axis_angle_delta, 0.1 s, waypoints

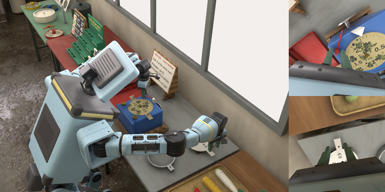R 665 -374 79, 0 1 -100, -100 0 0, 42. L 515 127 181, 1 0 -100, -72 -70 0, 24. Base. Camera -245 -1228 1397, 38 68 -62, 86 -50 -2

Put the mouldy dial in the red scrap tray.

right position: 0.0 0.0 0.0
left position: -0.7 0.4 3.9; rotation: -0.01 0.00 1.00 9.1; gripper: 4.2
base: 0.0 0.0 0.0
